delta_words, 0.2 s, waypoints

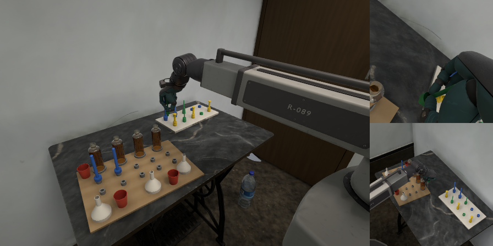R -68 334 716, 4 100 -4, -60 6 80, 0, tips 18 38 104, 20 55 103, 7 32 73, -8 28 67, -17 31 58. Base. Camera 499, 1 48 88, 100 -1 0

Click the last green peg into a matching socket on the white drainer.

R right 29 down 8 away 46 ccw 1t501504498i500497498m500500501r500500499l501500501 B500500500
